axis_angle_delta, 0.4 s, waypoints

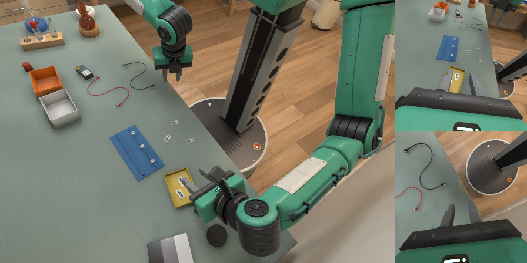R 376 -27 97, -8 -16 -98, -89 46 0, 32. L 550 290 105, -8 -80 -59, -99 11 -1, 40. Camera 731 430 631, -43 -37 -82, -75 66 9

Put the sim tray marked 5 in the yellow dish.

right position: 0.0 0.0 0.0
left position: -1.4 0.0 1.6; rotation: -0.03 0.98 -0.17 0.5
